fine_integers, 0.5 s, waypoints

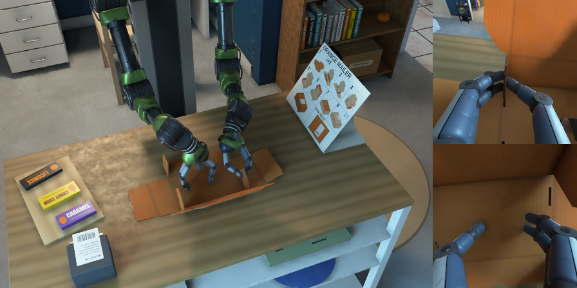R 670 -87 23, 20 -2 -98, 2 -100 2, 67, tips 0 -44 146, 12 42 147, -12 40 148. L 713 57 57, 90 1 -44, 1 -100 0, 0, tips 0 7 144, 12 -7 146, -12 -7 146. Base. Camera 1705 -361 1241, -68 22 -70, 33 94 -2
66969,-8726,2308,31040,324,3173,6737,0,-4355,14554,1151,4216,14662,-1151,3966,14773,71337,5731,5657,-26627,-158,-16611,0,0,696,14403,1152,-676,14595,-1151,-666,14574,0,0,0

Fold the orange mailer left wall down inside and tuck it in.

69124,-8376,5906,25057,8908,7936,5895,0,-3933,14570,1151,3756,14639,-1151,3742,14685,71155,5664,5153,-26760,-120,-16447,0,0,-1852,12830,1152,1468,13462,-1151,1425,13488,3,-10,-3
